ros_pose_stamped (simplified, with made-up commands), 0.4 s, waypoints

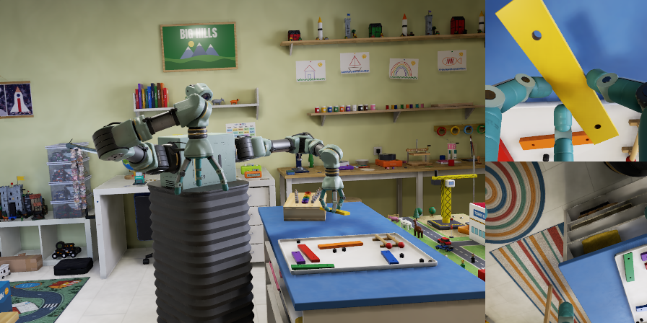R 443 -274 331, 0 0 -100, 0 100 0, 142, tips 0 -82 147, 71 41 147, -71 41 147. L 336 480 111, 1 0 -100, 16 99 0, 32, tips 0 29 147, 16 -13 144, -17 -14 144. Base. Camera 1598 -1043 557, -77 63 -11, 63 77 -5
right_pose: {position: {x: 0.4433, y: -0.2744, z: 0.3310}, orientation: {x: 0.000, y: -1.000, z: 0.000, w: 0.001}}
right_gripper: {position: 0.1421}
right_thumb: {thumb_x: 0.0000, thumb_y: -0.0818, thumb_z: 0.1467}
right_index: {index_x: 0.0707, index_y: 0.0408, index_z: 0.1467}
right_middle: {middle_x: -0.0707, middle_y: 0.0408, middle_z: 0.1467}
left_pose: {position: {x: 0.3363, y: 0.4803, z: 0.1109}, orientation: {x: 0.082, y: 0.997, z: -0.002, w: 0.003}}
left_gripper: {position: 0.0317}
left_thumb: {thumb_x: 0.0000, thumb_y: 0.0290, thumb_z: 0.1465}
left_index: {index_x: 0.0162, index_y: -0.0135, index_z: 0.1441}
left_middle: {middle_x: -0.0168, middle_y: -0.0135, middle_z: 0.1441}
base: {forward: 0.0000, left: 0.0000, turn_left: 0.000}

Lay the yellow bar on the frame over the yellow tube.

right_pose: {position: {x: 0.4432, y: -0.2744, z: 0.3310}, orientation: {x: 0.000, y: -1.000, z: -0.001, w: 0.001}}
left_pose: {position: {x: 0.2398, y: 0.5435, z: 0.1234}, orientation: {x: -0.037, y: 0.999, z: 0.000, w: -0.001}}
left_gripper: {position: 0.0165}
left_thumb: {thumb_x: 0.0000, thumb_y: 0.0209, thumb_z: 0.1437}
left_index: {index_x: 0.0143, index_y: -0.0085, index_z: 0.1420}
left_middle: {middle_x: -0.0149, middle_y: -0.0086, middle_z: 0.1421}
base: {forward: -0.0002, left: 0.0000, turn_left: 0.000}
